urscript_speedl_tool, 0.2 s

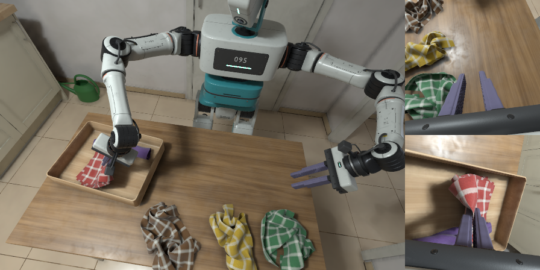R -315 695 369, -50 86 13, -83 -52 21, 4. L 358 639 292, -57 82 9, 16 0 99, 29. Base. Camera 800, 5 80 59, 100 -6 0

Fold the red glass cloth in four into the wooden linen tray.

speedl(in_tool([0.001, -0.073, 0.013, -0.17, 0.00, 0.01]), a=5) # right
rq_move(253) # right
speedl(in_tool([0.000, 0.000, 0.000, 0.00, 0.00, 0.00]), a=5) # left
rq_move(197) # left
set_base([0.000, 0.000, 0.00])
